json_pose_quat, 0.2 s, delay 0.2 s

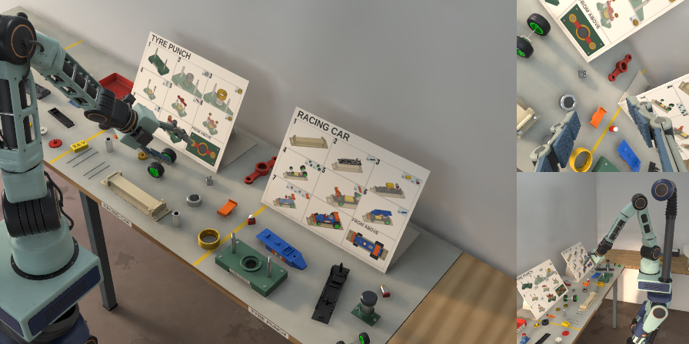R 492 25 220, 61 -24 -76, 65 -39 65, 69. Base. Camera -517 -988 1414, 60 44 -67, 60 -80 2
{"arm": {"position": [0.492, 0.025, 0.220], "rotation": [0.276, 0.805, 0.479, 0.213], "gripper": 0.069}, "base": [0.000, 0.000, 0.000]}

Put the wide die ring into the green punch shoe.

{"arm": {"position": [0.502, 0.012, 0.145], "rotation": [0.144, 0.928, 0.263, 0.223], "gripper": 0.056}}
